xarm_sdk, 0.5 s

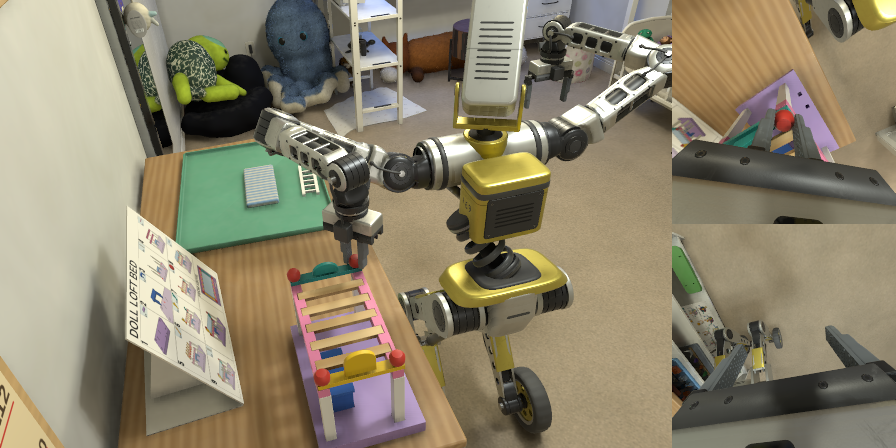R 320 -338 220, 0 0 -100, 0 -100 0, 110. L -176 384 204, 0 0 -100, -72 -69 0, 25. Base. Camera -983 565 913, 79 -14 -60, -24 -97 -8
right.set_servo_cartesian([320.3, -338.3, 220.4, 180.0, 0.0, -0.1])
right.set_gripper_position(850)
left.set_servo_cartesian([-176.1, 384.2, 204.2, 179.9, 0.1, -46.4])
left.set_gripper_position(195)
base.move(0.0, 0.0, 0.0)

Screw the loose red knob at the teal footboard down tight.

left.set_servo_cartesian([-175.7, 385.0, 204.1, 180.0, 0.0, -110.8])
left.set_gripper_position(2)
